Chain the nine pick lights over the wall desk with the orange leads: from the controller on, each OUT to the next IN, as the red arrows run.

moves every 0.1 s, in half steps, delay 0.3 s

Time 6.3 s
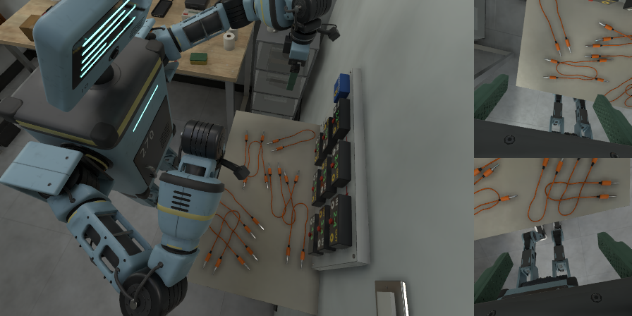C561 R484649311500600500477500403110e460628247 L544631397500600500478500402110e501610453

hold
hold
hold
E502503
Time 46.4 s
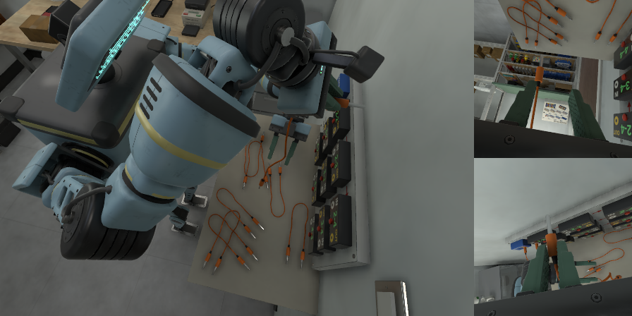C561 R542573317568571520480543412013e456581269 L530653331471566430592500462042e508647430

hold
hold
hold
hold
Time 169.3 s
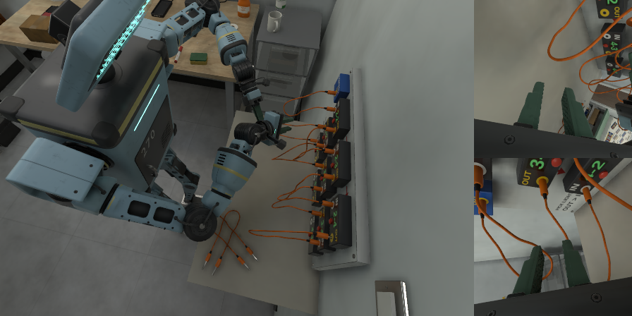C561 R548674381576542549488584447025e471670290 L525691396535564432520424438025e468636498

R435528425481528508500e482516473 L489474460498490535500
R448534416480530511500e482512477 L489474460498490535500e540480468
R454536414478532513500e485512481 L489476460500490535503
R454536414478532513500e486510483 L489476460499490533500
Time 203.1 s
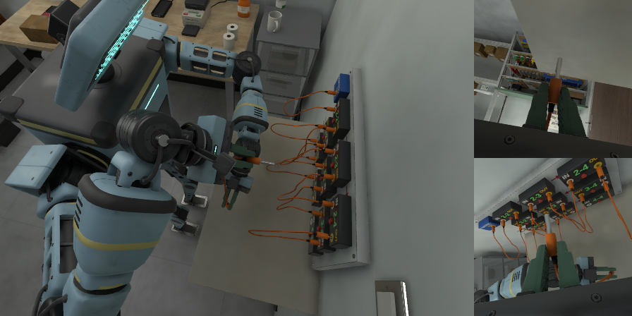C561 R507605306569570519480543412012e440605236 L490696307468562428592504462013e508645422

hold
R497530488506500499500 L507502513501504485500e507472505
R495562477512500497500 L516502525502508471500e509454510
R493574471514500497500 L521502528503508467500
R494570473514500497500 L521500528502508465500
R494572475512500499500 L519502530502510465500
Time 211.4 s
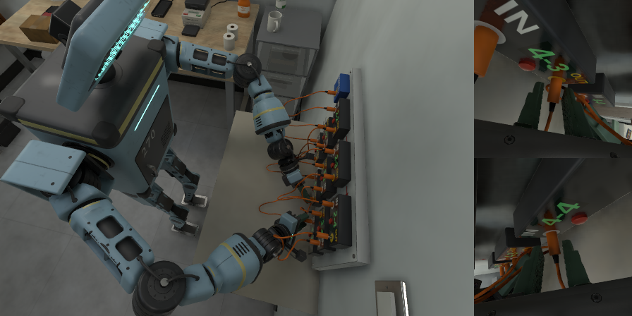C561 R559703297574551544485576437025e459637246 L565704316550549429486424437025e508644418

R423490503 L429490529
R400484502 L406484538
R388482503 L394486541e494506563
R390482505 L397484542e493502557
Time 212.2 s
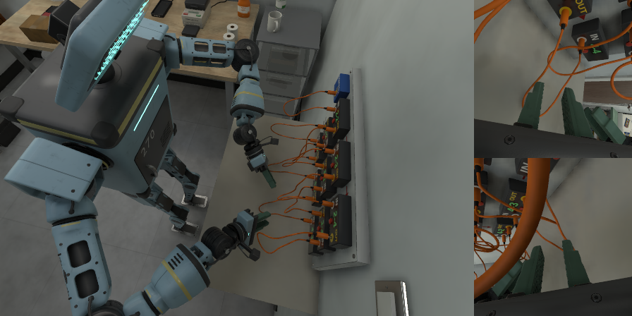C561 R521697297575550543486576437025e422653226 L529698332550549428485424437025e506647444

R489510470 L506510534e489500533
L502506510e498500511
Le500498500
hold
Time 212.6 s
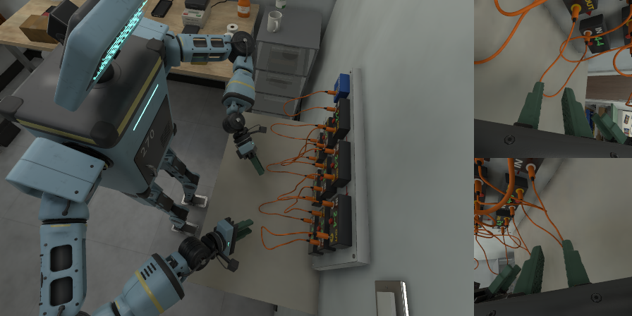C561 R511698290575550544486576437025e411648223 L524699343550549429486424437025e503648455

hold
hold
R500500500
hold
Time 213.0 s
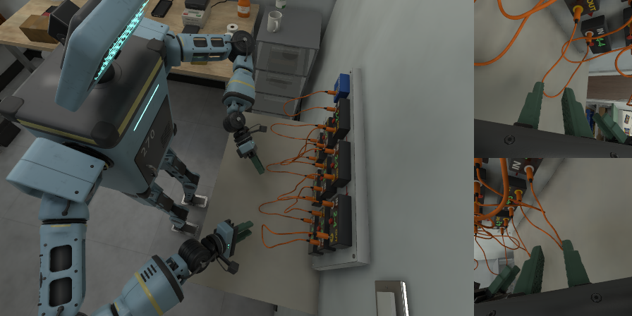C561 R511698290575550544486577437025e411648223 L524699342550549429486424437025e503647455

hold
R477462497494500501500
R457422491490500502500
R458404487488500501500
R468404487488500501500
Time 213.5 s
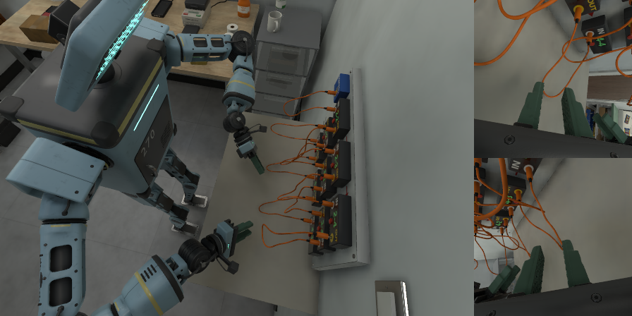C561 R510695290575551543485576436025e409646222 L524699342550550429486424437025e503647455

R483402481486502501500
R499402478486502503500
R523408474488500503500
R545416471490500500500
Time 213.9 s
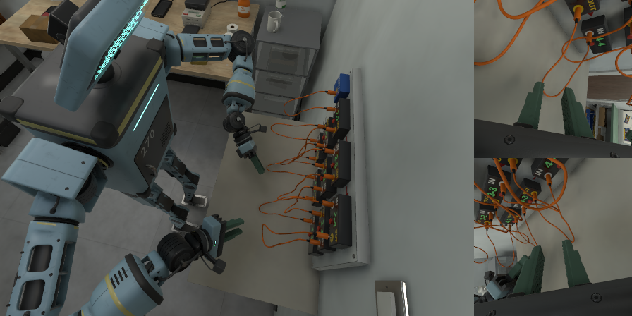C561 R503676287575555538484570430025e402638220 L524699342550549429486424437025e503647455

R565430471492500500500
R582442471492500502500e569484507
R590452471494500501500e576482511
R592458473494502499500
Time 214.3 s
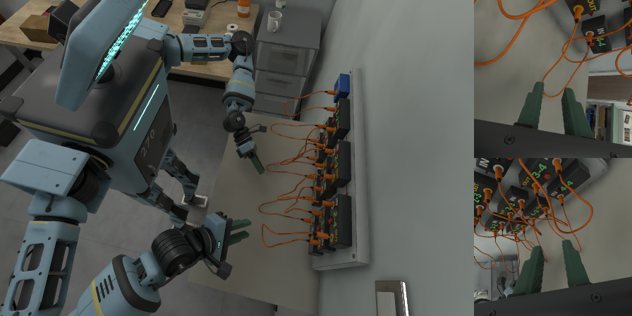C561 R511655280574559533483563424025e407632220 L524699342550549429486424437025e503647455

R593470475
R592478481496500499500
R582498489
R566510499
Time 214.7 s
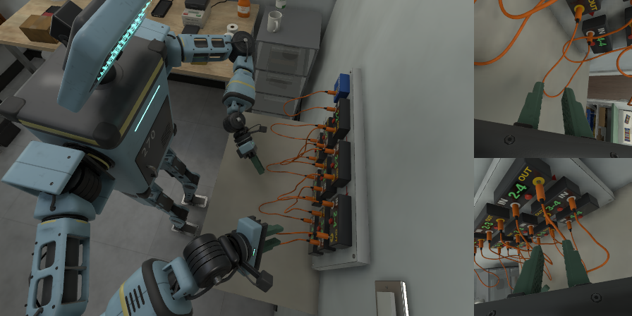C561 R529647275574560530483560422025e420630223 L524699342550550429486424437025e503648455

R535512502
hold
R500500498
hold
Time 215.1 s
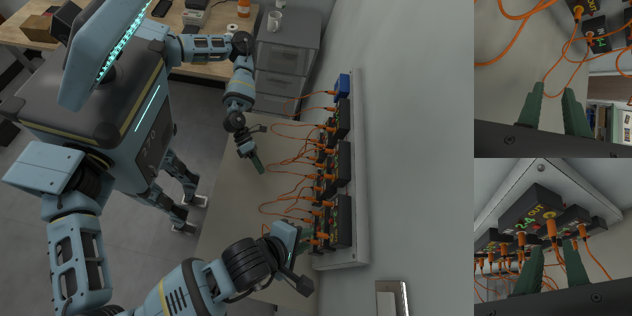C561 R545647273573561530483559421025e435630228 L524699342550550429486424437025e503648455

R502502500
R513512505500502500500
R527522510
R531526511
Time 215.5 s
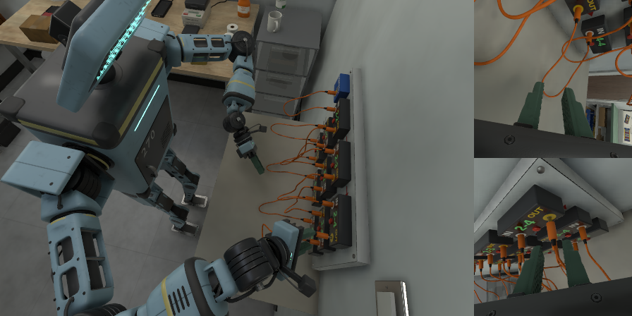C561 R545647273574561529483559421025e435630228 L524699342550549429486424437025e503648455

R529526512e524502515
R525522511
R520516508
R511514504
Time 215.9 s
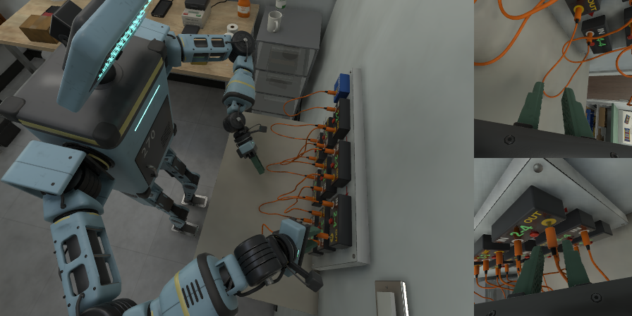C561 R550651275574561529482559421025e439632230 L524699343550549429486424437025e503648455

hold
hold
R500500500500500500475
R500500500
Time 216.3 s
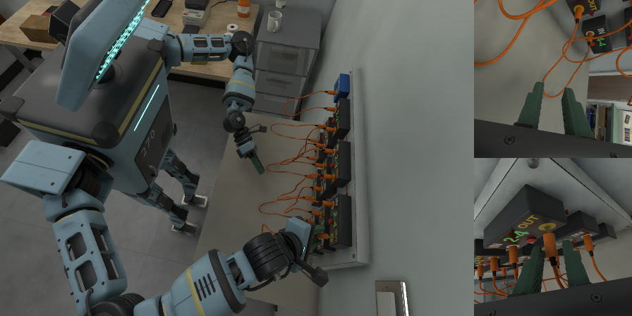C561 R554655277574561529482559421025e443632233 L524699342550549429486424437025e503647455

hold
hold
hold
hold
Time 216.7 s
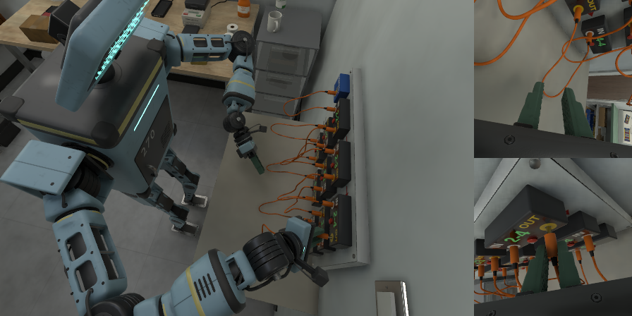C561 R554654277574561529482559421013e443632233 L524699342550549429486424437025e503647455

R509500496
R519500494
R525500492
R525500492
R523502493
R521502493
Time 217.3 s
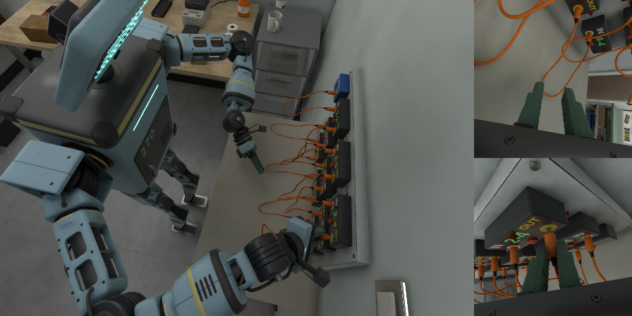C561 R555654276573561529482559421013e445632234 L524699343550549429486424437025e503647455

R525502492
R529502491
R529502491500502498500
hold
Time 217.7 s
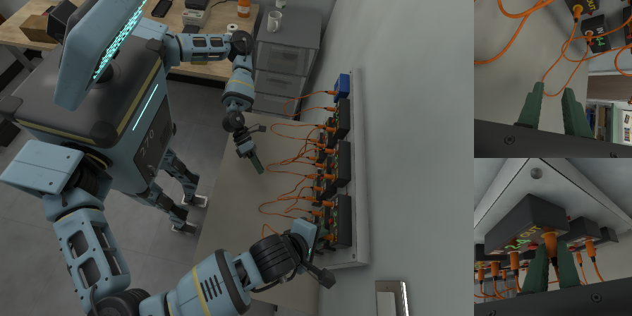C561 R557654276573562529482559421013e446632235 L523698343550549429485424437025e503647455

L508504498
hold
hold
R531502491
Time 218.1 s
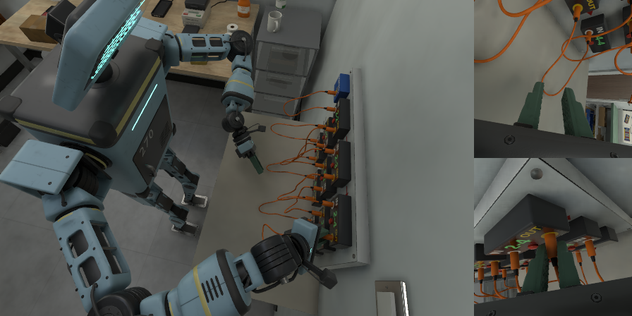C561 R557654276572562530482559421013e446632235 L523698343550549429485424437025e503647455

R535502490
hold
R533500490
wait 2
R533500490
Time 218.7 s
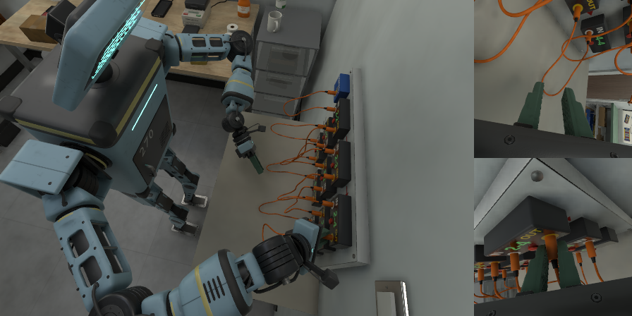C561 R557654276572563530482559421013e447632236 L523698343550549429485424437025e503648455

R535500490
R535500490
hold
R531502491
hold
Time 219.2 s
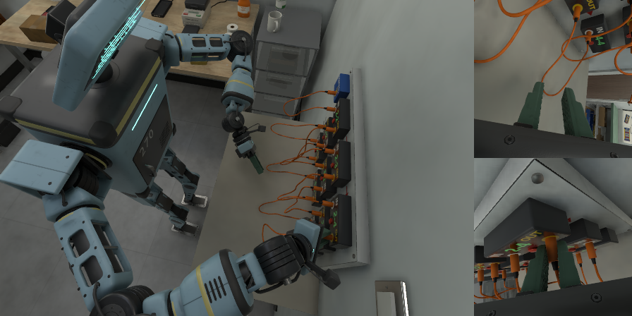C561 R558654276572563530482558421013e448632236 L523698343550549429485424437025e503647455

hold
R517502494
R505502497499504494510
R503500497
R504500499
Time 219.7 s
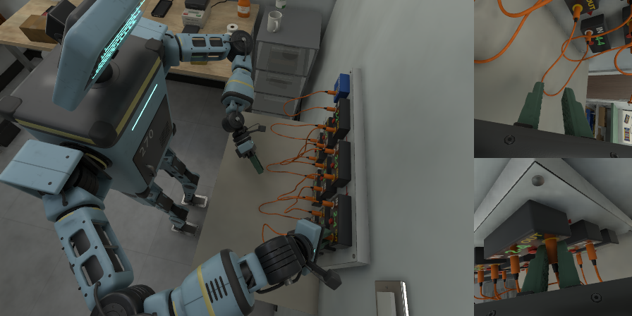C561 R558654276572563530482558421013e448632236 L523698343550549429485424437025e503647455

hold
R497500503
R484502504
R472502504
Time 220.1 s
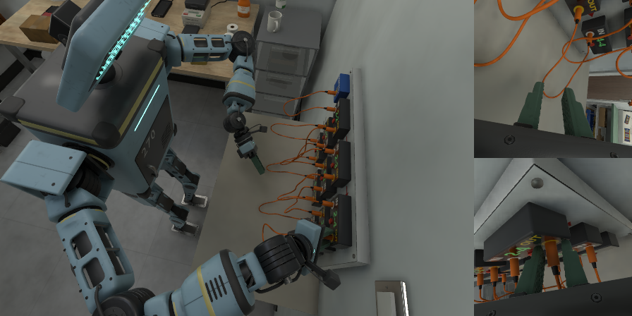C561 R559654275574561528482558421023e447633235 L524699342550549429486424437025e503647455

R464500506
R465500508e476494485
R479500505
R494500501
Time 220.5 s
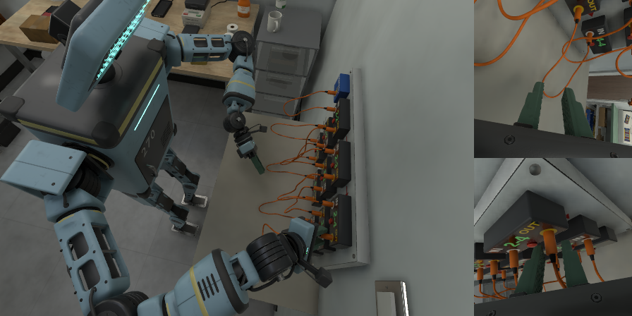C561 R554654277574561528482558421023e443633233 L524699342550549429486424437025e503647455

hold
R500502500500500502477
R500500500
hold
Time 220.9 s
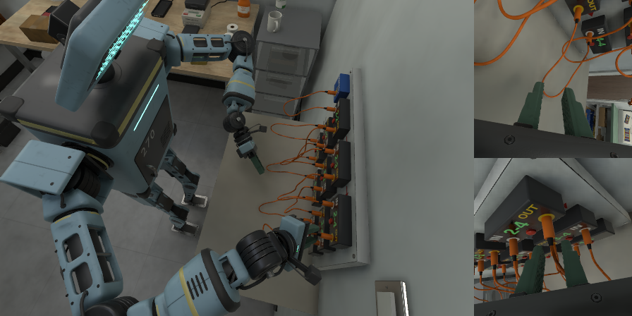C561 R551654277574561528482558421023e441632231 L524699342550549429486424437025e503647455

hold
hold
R506500499
R514500497
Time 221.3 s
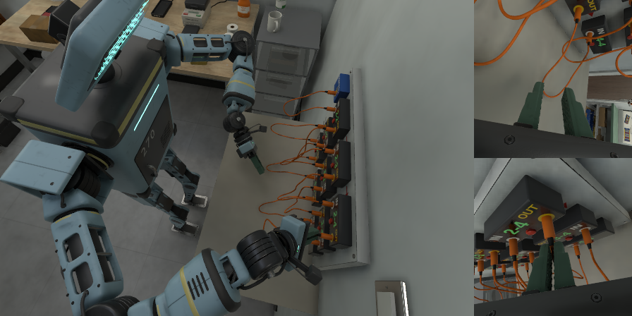C561 R551654277574562528481558421005e441632231 L524699343550549429486424437025e503647455

R519500496
R525502492
R529502491
R533502490
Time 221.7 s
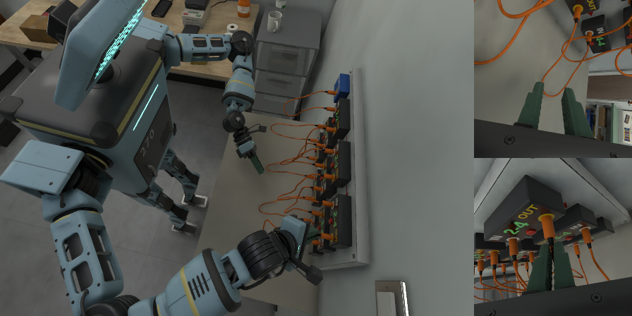C561 R551654277573562529481559421005e441632232 L524699342550549429485424437025e503647455

R537502490
R537502490
hold
hold
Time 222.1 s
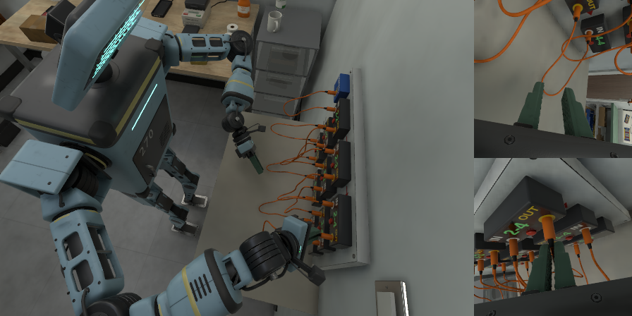C561 R552654277572563530481558421007e443632233 L523698343550549429485424437025e503647455

hold
hold
R533502490
R535502490
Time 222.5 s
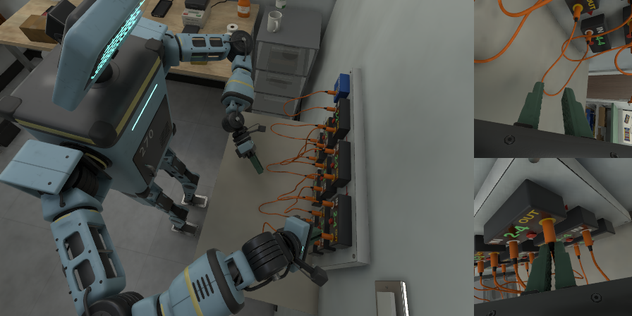C561 R552654277572563530481558421006e443632233 L523698343550549429485424437025e503648455

R537502490
R539502489
hold
hold
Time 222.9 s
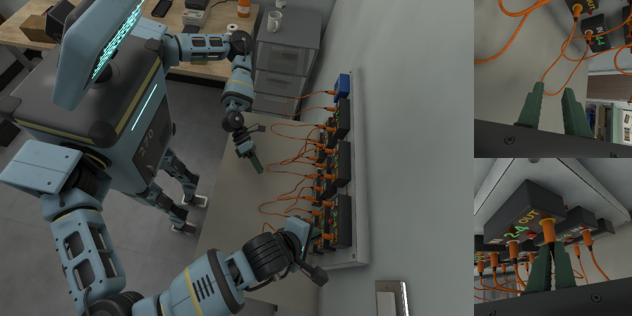C561 R552654277571563530481558421006e444632233 L523698343550549429485424437025e503647455

R540502489
R544502488
R546502487
hold
hold
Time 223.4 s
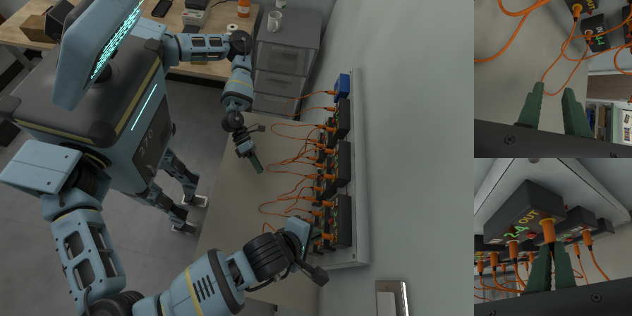C561 R552654277571564530481558421006e444632234 L523698343550549429485424437025e503647455

R527502492
R509502496
R506502499
hold
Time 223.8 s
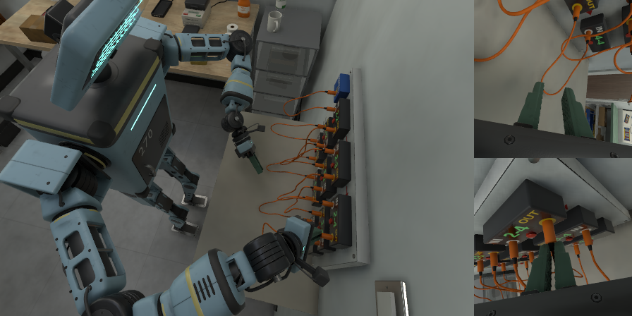C561 R552654277571563530481558421006e444632233 L523698343550549429485424437025e503648455

hold
hold
R502502500
R496502501
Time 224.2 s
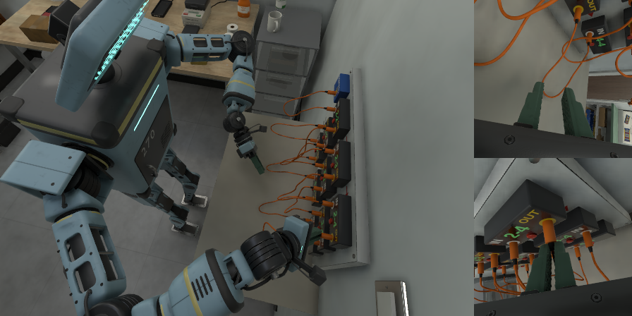C561 R552654277573562529481558421006e442632232 L524699343550549429486424437025e503647455

hold
hold
hold
R498500500
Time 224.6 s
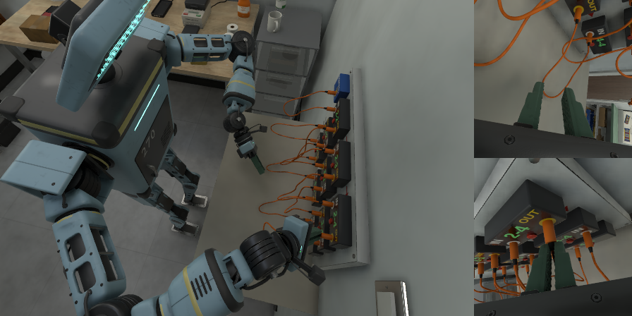C561 R552654277574561528482559421006e442633232 L525699342550549429486424437025e503647455

R502500500500500500519
hold
hold
hold
hold
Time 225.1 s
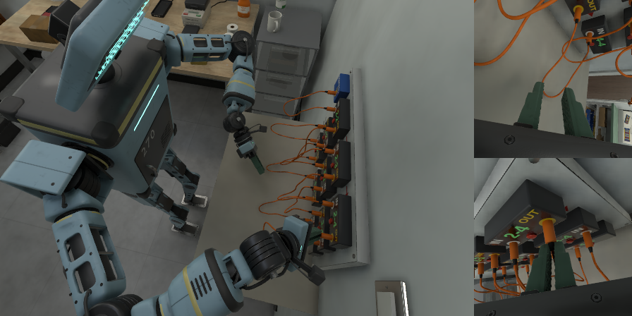C561 R552654277574561528482559421020e442633232 L524699342550549429486424437025e503647455

hold
hold
R462478488e467484481
R425456476
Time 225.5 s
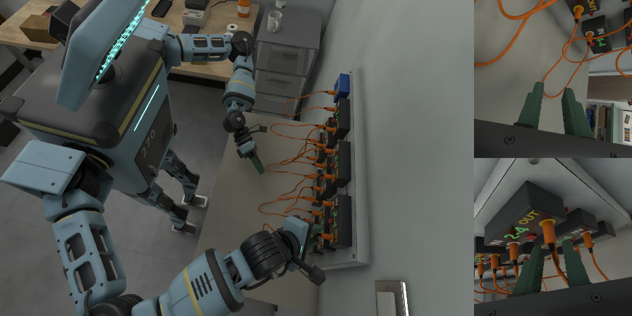C561 R553654277574561528481559421025e442633232 L524699342550549429486424437025e503647455

R401458471
R394482475
R394500477
R397510481
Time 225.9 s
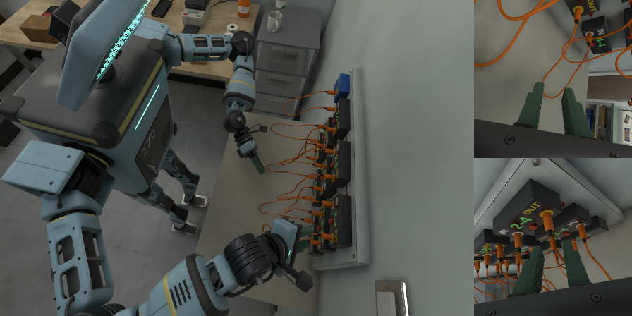C561 R542648274574561528482559421025e435630228 L524699342550549429486424437025e503647455

R408514484
R426512488
R459506493
R487504499
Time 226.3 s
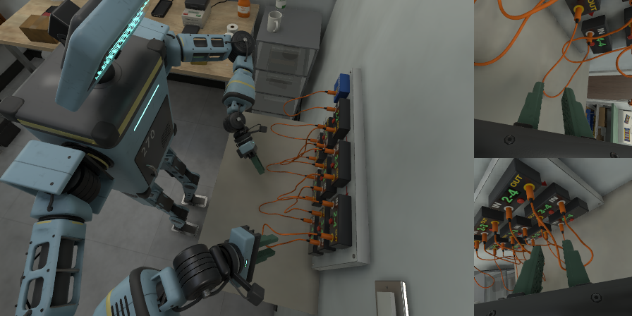C561 R517649269574561528481559421025e409630221 L524699342550549429486424437025e503647455

hold
hold
hold
hold
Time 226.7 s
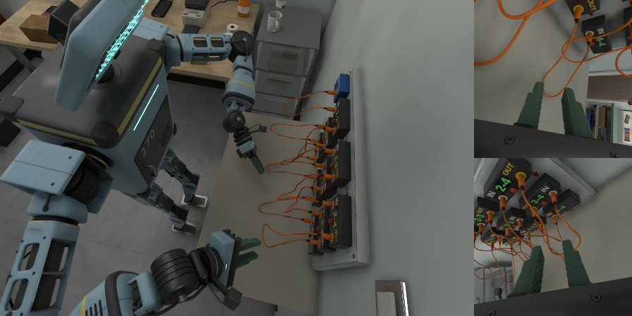C561 R512650268574561528482559421025e403630220 L524699342550549429486424437025e503647455

hold
hold
hold
hold
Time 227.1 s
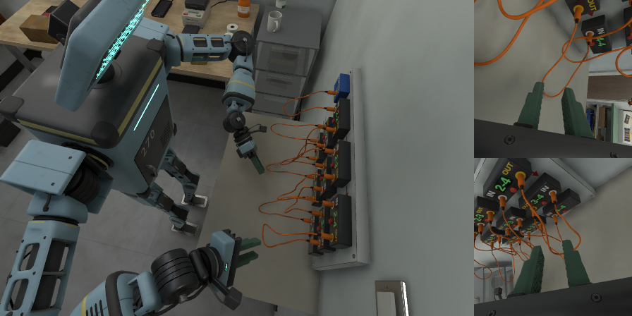C561 R512650268574561528482559421025e403630220 L524699342550549429486424437025e503647455

hold
hold
hold
hold
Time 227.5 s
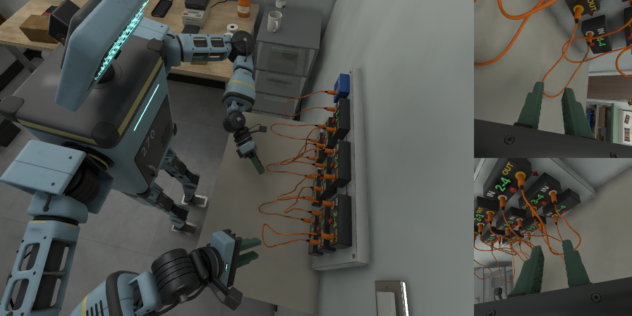C561 R512650268574561528481559421025e403630220 L524699342550549429486424437025e503647455

hold
hold
hold
hold
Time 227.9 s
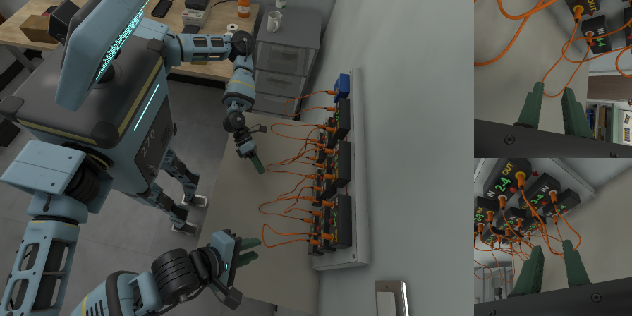C561 R512650268574561528482559421025e403630220 L524699342550549429486424437025e503647455

done
